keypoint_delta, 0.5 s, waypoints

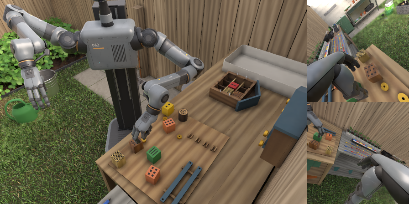R -518 623 727, 1 100 0, 37 -1 -93, 96, tips 17 -13 122, 29 106 123, 6 107 125, -18 107 121. L -91 822 654, 0 100 2, 70 -2 71, 65, tips 17 -6 124, 27 -87 125, 6 -87 125, -13 -40 67. Base. Camera 946, -4 68 73, 100 5 0

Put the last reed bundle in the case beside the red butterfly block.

R500500500500500500500500500t500500500 L387512431503502500495500495t500500500i500500500m500500500r500500499 B500500500
